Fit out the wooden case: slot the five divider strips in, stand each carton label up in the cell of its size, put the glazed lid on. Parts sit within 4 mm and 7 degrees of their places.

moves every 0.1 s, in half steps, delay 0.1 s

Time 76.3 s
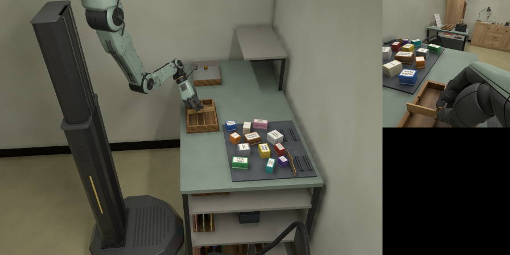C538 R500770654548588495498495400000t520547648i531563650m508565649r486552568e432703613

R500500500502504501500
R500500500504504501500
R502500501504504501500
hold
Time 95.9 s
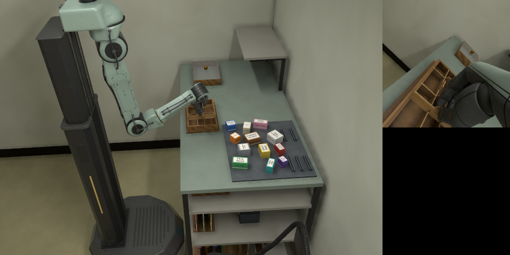C538 R500773644510599509490492599000t519548648i531565649m508564649r486551567e424741581

R503520499
R502514501499500502500
hold
hold
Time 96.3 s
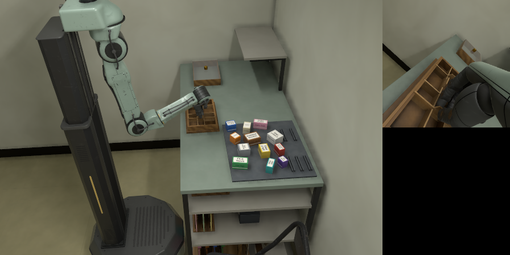C538 R500776644509599509490492599000t519548648i531565649m508564649r486551567e425741581

hold
R500500500t501508498i499496499m500496498
R500502500t499500500i500499500m500499500
Rt500499500i500501500m500501500
R500502500
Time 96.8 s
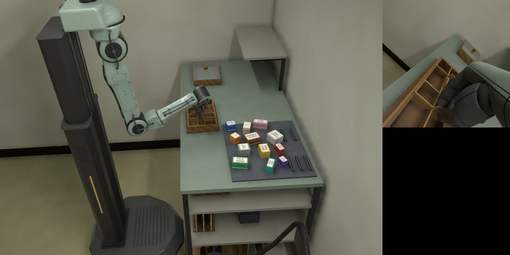C538 R501776644509599509490492599000t519546649i531566650m508565650r486551567e425741581

Rt500500499i500501499m500501499
R500496500t500499500i500502500m500501500
R500478500t500495500i500506500m500506500r500500501
R504460495500502500500t500491500i500509500m500509500r500498506
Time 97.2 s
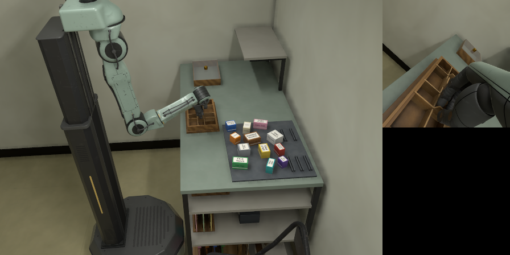C538 R500776644509599509490492599002t519545648i531567649m508566649r486551567e425741581

R524460471500516500500t501489500i500511500m500512500r500497508
R548470446499534502500t501489500i500512500m500512500r500497508
R564484428497546503500t500489500i500512500m500511500r500499506
R572494418497552503500t500489500i500511500m500511500r500500504
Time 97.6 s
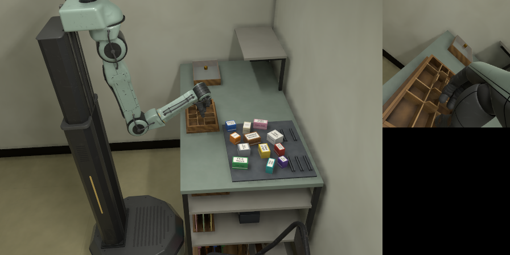C538 R508768635509599507508492599029t520533649i531581649m508580650r486548576e426741581

R576498413497554503500t500490500i500509500m500509500
R578500412497556501500i500505500r500500502
R578500412499556502500
R576500411499556504500
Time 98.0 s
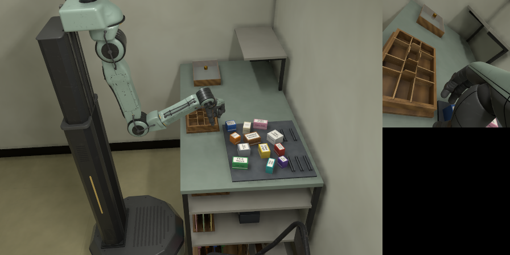C538 R524767616508600502547494588050t519522649i531591649m508591650r486548579e429740579

R578498412497556503500
R578498414497554501500
R578500414497554501500
R578500412499556502500
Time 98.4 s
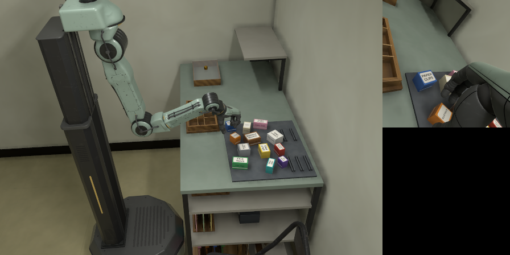C538 R538767598506600500576496565051t519521649i531591649m508591650r486548580e434739577

R579498410499556502500
R578498412499556502500
R578500412500556500500
R578500412500556500500
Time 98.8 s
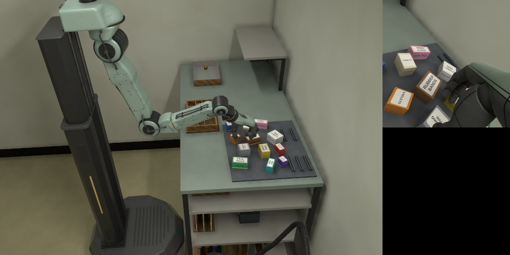C538 R557767576502600499597498523051t519521649i531591649m508591650r486548580e448736574

R576498411499556502500
R576498413500554500500
R572504418500550500500
R563510430500544500500
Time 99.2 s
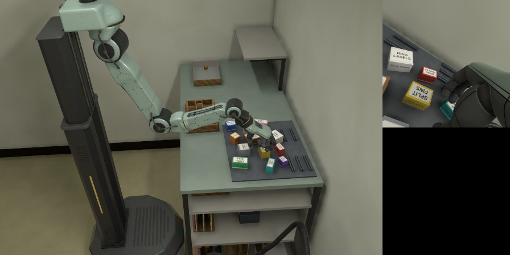C538 R574767556500600500598500481051t519521649i531591649m508591650r486548580e462729570

R540520455498530499500
R521530478498516499500
R507522494
hold
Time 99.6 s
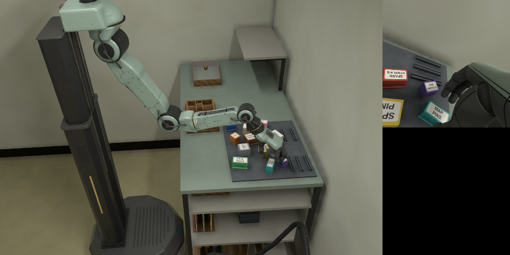C538 R581771548499600501593501463051t519521649i531591649m508591650r486548580e468726569

hold
hold
R502514501t500503500m500499500
R502528501t500506500i500496500m500496500
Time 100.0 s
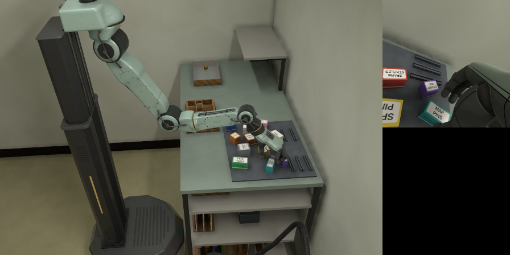C538 R581772548500600500593500463051t519521649i531591649m508591650r486548580e468726569

R500532500
R500526500499500497500t500505500m500496500
R500514500t500504500i500497500m500496500
R500504500i500497500m500496500
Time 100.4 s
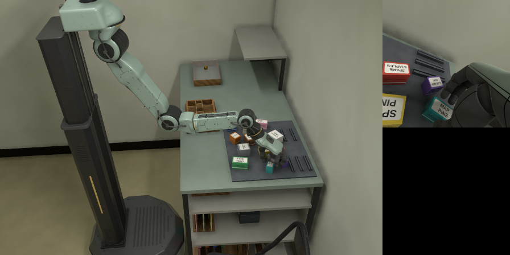C538 R582778548500600500593500463041t520527649i531588649m508587649r486548580e467727569

Rt500504500m500496500
Rt500504500i500497500m500496500
Rt500504500i500497500m500496500
Rt500504500i500497501m500496500
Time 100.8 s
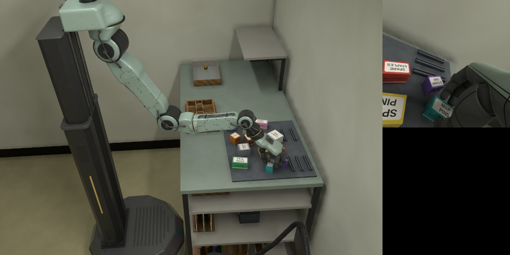C538 R582779548501600500593499463032t520532649i531584649m508581650r486548580e467727569

Rt500499500i500497501m501500500
Ri500496500m500501500
Ri500494500
R500496500i500494500
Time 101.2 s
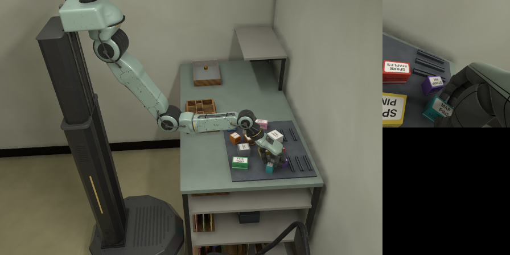C538 R582778548501600500593499463030t520531649i531580650m508581650r486548580e467727569

R500476500t500504500i500499500m500499500
R500450500t500509498i500499499m500497499r500500497
R497430503t501510498m500496499
R489426511t501509498i499495499m500495499r500500496
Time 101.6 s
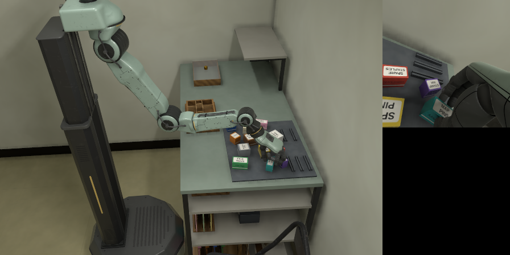C538 R581771548501600500593499463028t519533649i531579650m508580650r486548578e467727569

R467442537502496501500r500500496
R441464565501490503500
R424486582499488502500r500500497
R417496588500486500500r500501497
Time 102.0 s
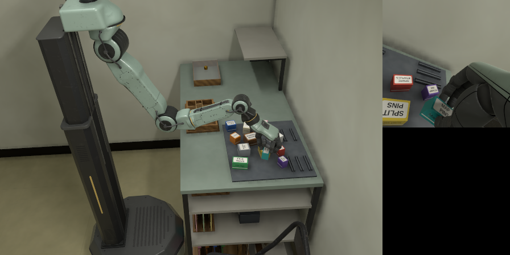C538 R574761555501600500594499466027t520533649i531579650m508580650r486548574e463730572

R417502588501486503500
R418502587501488503500r500501497
R418504587501488503500
R417504588501486503500r500501497
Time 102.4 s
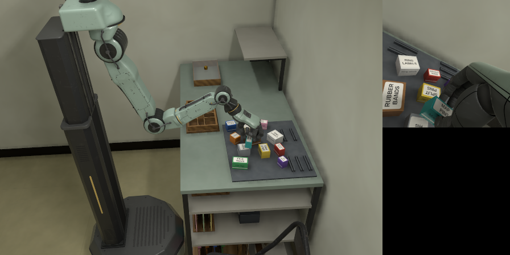C538 R554760577501600499597499476027t520533649i531579650m508580650r486549570e442738579

R417502588501486503500
R417502588502486501500
R419502589502486501500r500502499
R419502589501486503500
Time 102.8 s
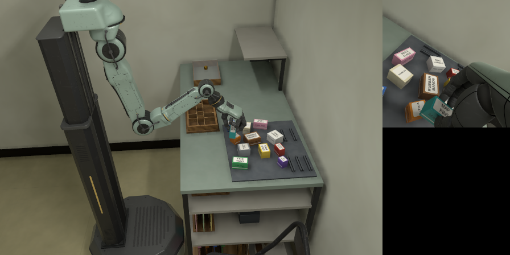C538 R539760594501600500599499485027t520533649i531579650m508579650r486550568e431740581

R417502588501486503500
R417502588501488503500
R417502588501488503500
R419502589502486501500
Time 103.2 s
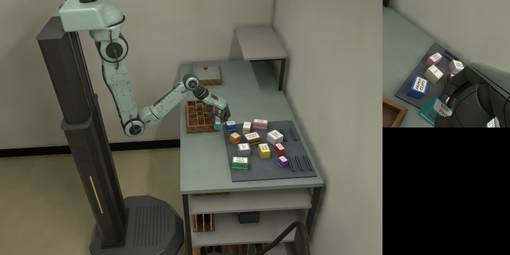C538 R521760614501600499600499494026t520533649i531579650m508579650r486552567e420741580

R424506582502486501500
R434510571501488503500
R454520549501492503500
R475528527
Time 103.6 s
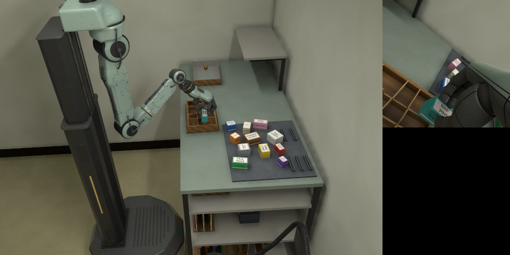C538 R504762633501600499600499505026t520533649i531579650m508579650r486552567e414741576

R489520511
hold
R500502500
hold
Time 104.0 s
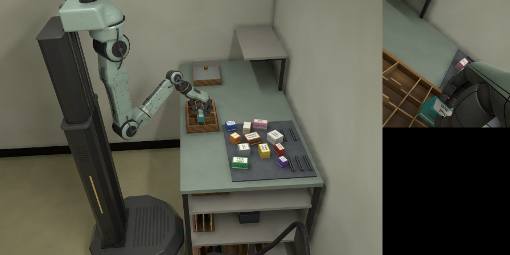C538 R502765635501600500600499505026t520533649i531579650m508579650r486552567e413741576

hold
hold
R499498502494500498500
R499498504489500494500
R496498505488500493500
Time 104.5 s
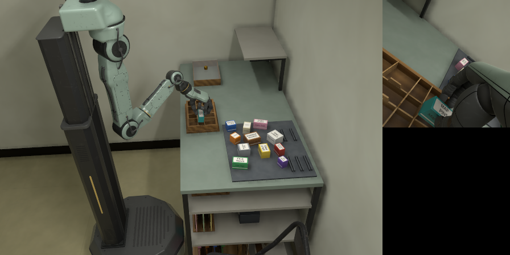C538 R502765635501600498600499505026t520533649i531579650m508579650r486552567e413741576

R496496505486502492500
R498496506486502492500
R499498504488502493500
R497498503487502495500
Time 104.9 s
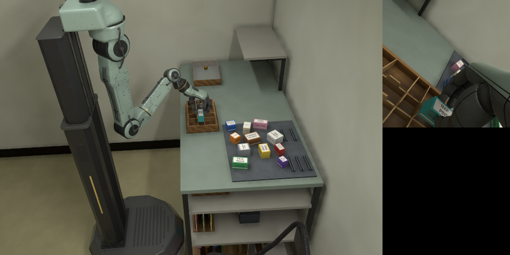C538 R501764636507599487600493505026t520533649i531579650m508579650r486552567e415741577

R497498503487500495500
hold
R500500500498500499500
R500498500
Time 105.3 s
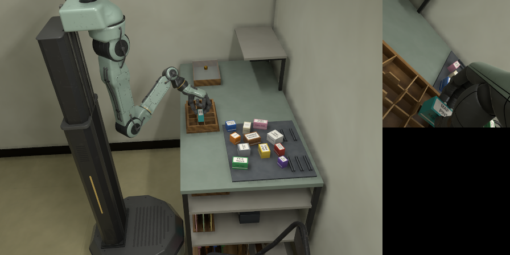C538 R501764636510597479599491505026t520533649i531579650m508579650r486552567e416741579

hold
hold
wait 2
R500500500501502498500
R500506500
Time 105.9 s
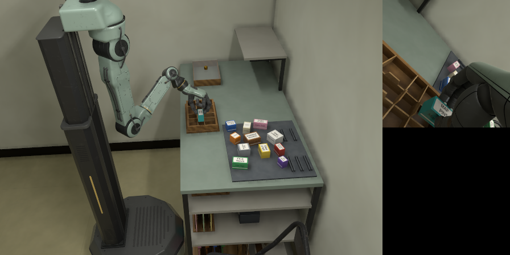C538 R501764636510597480599490504026t520533649i531579650m508579650r486552567e416741579

R500514500
R500518500
R500522500
R500530500
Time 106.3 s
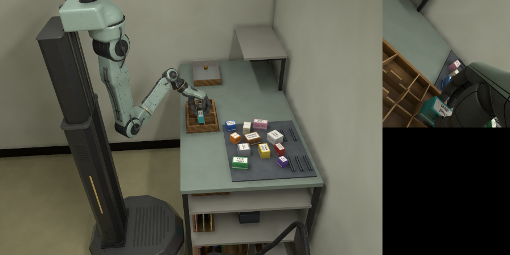C538 R501768636511597480599490504026t520533649i531579650m508579650r486552567e415741578

R500536500
R500534500
R500524500
R500512500
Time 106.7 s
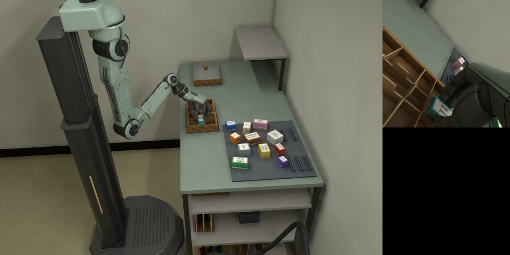C538 R501775636511597480599490504026t520533649i531579650m508579650r486552567e414741576

R500504500
hold
hold
Rt501505499m500498499
R500502500t500502500i500499500m500499500
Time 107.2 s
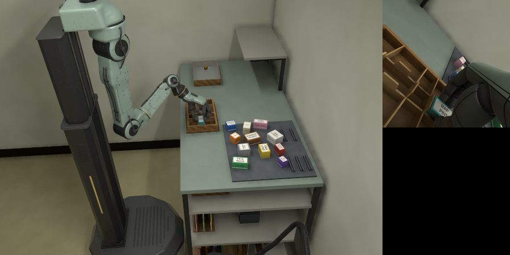C538 R501775636511597480599490504026t520533649i531579650m508579650r486552567e414741576

Rt500499500i500501500m500501500
R500502500
Rt500499500i500501500m500501500
R498496499i500501500m500502500
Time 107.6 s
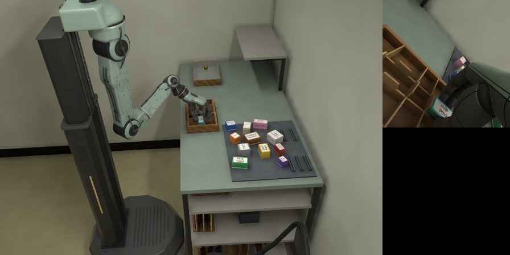C538 R501776636511597480599490504029t519532649i531580651m508580650r486552567e414741576

R501476498t500497500i500503500m500503500
R506458489t500494500i500507500m500507500r500498503
R524460458501502503500t500491500i500509500m500509500r500497507
R543476426505504504500t500489500i500511499m500511500r500497508
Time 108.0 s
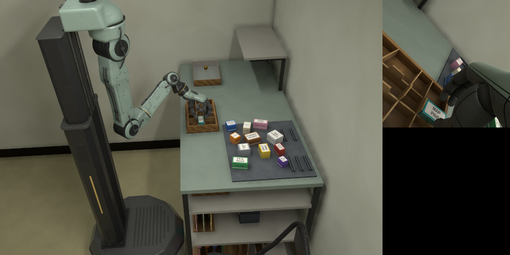C538 R503769632510597480600491503042t519526649i531587651m508587650r486550571e414741576

R550488412507504503500t500489500i500510499m500511500r500498508
R549496410506504502500t500488500i500511500m500511500
R549498411506506502500t500489500i500511500m500511500r500500503
R550498414506506502500t500488500i500511500m500511500r500500502
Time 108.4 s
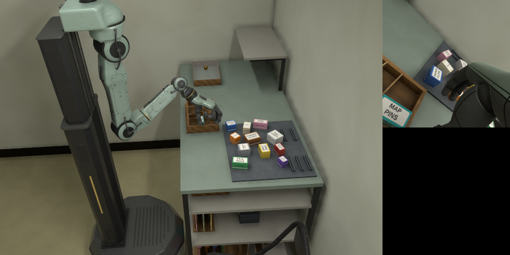C538 R514768613506599485600494499069t519512649i531600650m508600650r486548578e411741575

R550498414506506502500t500489500i500511500m500511500
R550498412504506500500t500491500i500509500m500508500
R553498411504506500500i500505500
R554498409506506502500
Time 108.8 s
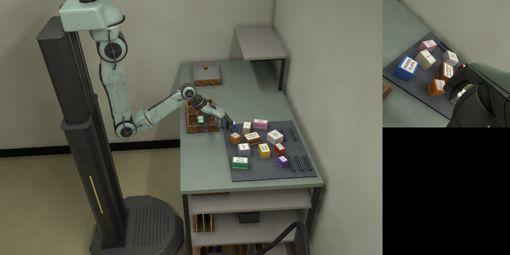C538 R523767596504599490600495495091t519501649i531611650m508611650r486548580e412741577

R555500405506506502500
R557500400506506502500
R559498396506506502500
R559498396506506500500
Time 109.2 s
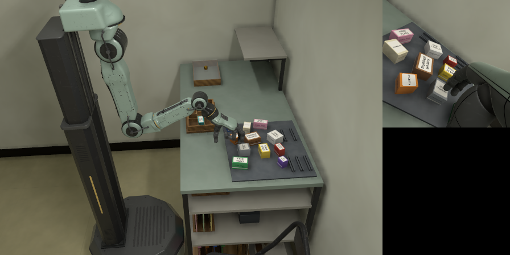C538 R537767571501600496600499491093t519500649i531612650m508612650r486548580e426741577

R556504404506508500500
R544512425504506501500
R526526454502504501500
R510528480
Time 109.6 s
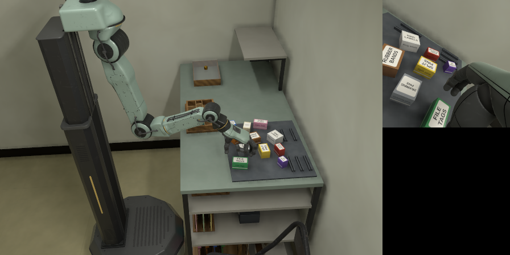C538 R546769555500600500599500487093t519500649i531612650m508612650r486548580e435739574

R502516494
hold
hold
hold
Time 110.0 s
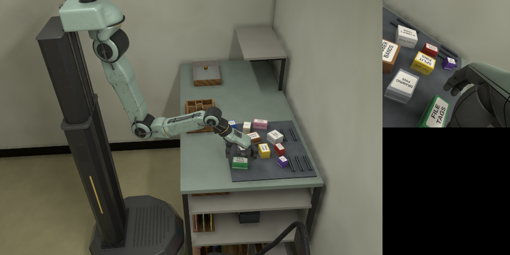C538 R546772554500600500599500486093t519500649i531612650m508612650r486548580e436739573

hold
hold
R501498503
hold
hold
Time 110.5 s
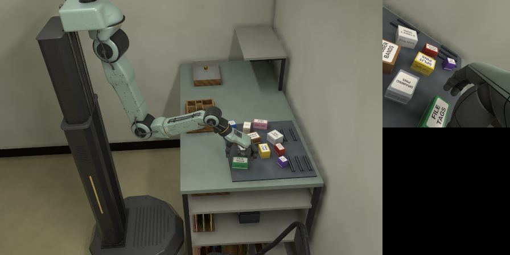C538 R547772554500600500599500486093t519500649i531612650m508612650r486548580e436739573

hold
R500514500t500502500i500498500m500497500
R500528500t500503500i500496500m500495500
R500530500t500503500i500496500
R500526500t500503500i500496500m500495500
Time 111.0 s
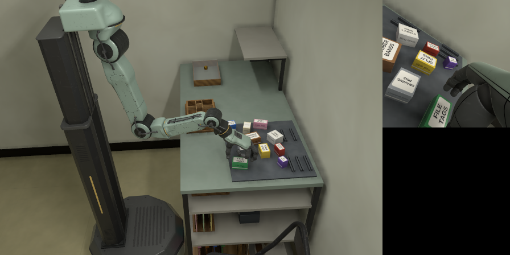C538 R547775554500600500599500486090t519501649i531610650m508609650r486548580e435739573

R500516500t500503500i500496500m500495500
Rt500503500i500496500m500495500
Rt500503500i500496500m500495500
Rt500503500i500496500m500495500
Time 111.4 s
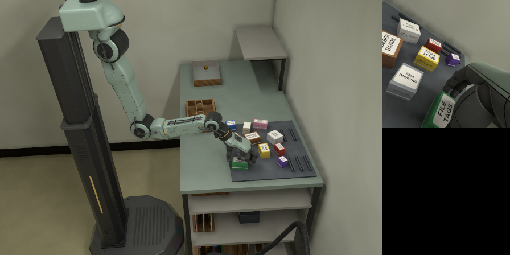C538 R547779554500600500599500486079t519505649i531605650m508603650r486548580e434739573

Rt500503500i500496500m500495500
Rt500503500i500495500m500495500
Rt500503500i500495500m500495500
Rt500499500i500495500m500500499
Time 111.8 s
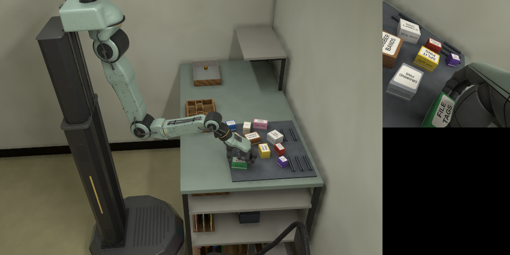C538 R547779554500600500599500486072t519508649i531599650m508598650r486548580e434739573

Ri500495500m500501500
R500496500t500502500i500500499m500498500
R500476500t500507500i500499500m500496500r500500498
R500452500t501510500i500499500m500495499r500500496
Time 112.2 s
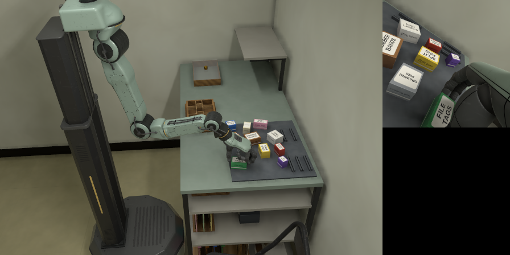C538 R547778554500600500599500486071t519507649i531597650m508597650r486548580e435739573

R499436502i499497500
R495430509502496501500t500508500i499496500m500495499r500500496
R480440537502482501500r500500497
R463460569500468500500i500496500r500500497
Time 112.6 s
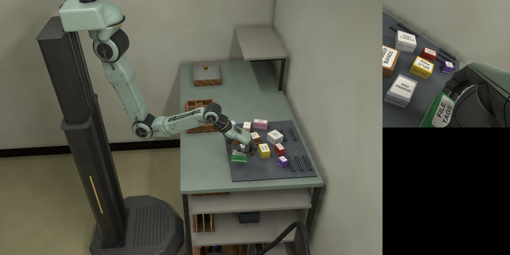C538 R546764556501600500599499489069t520509649i530597650m508596650r486548575e437739573

R451480590499458502500t500508500r500501497
R447494600499454502500
R444502603502452501500r500501497
R445504601502452501500
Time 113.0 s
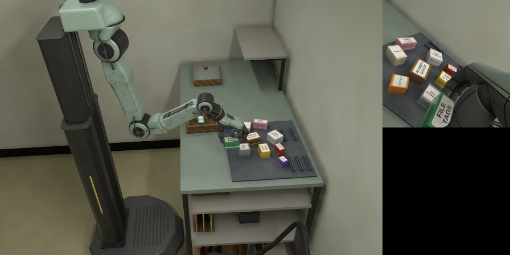C538 R535760576501600499598500520069t520509649i531597650m508596650r486549571e429740576

R447502602502452501500r500501497
R446502604501452503500
R444502603501452503500
R445502601502452501500r500502499
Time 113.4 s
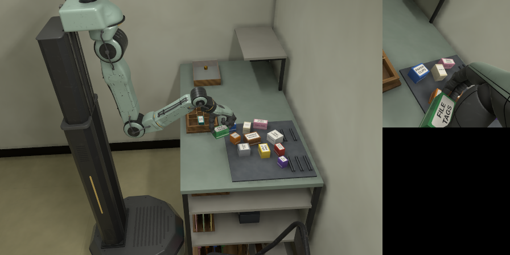C538 R524760598500600499584500554069t520509649i531596650m508596650r486550568e423741578

R447502602504452501500
R444502603503452503500
R444502603502454501500
R447502602502454501500
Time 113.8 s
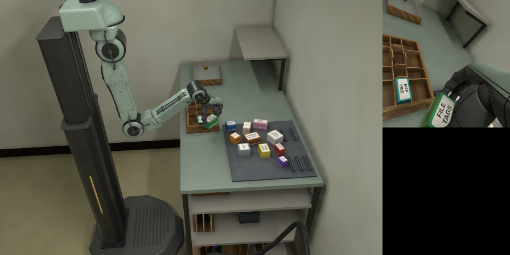C538 R512760621500600499560500580069t520509649i531596650m508596650r486552567e422741579

R445502601502452501500
R444500603502452501500
R446500604503452503500
R447502602503454503500
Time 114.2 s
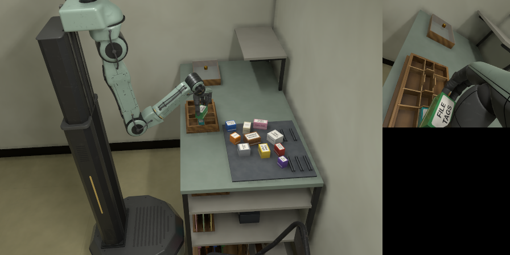C538 R500760643501600499528501596069t520509649i531596650m508596650r486552567e426741583

R450504592502458501500
R456508582502462501500
R471518555502474501500
R485528529502486501500
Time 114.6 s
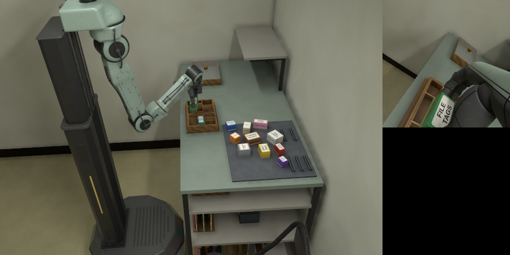C538 R490762662500600499498501600069t520509649i531596650m508596650r486552567e431740589

R494520511
hold
R500500500502500501500
hold
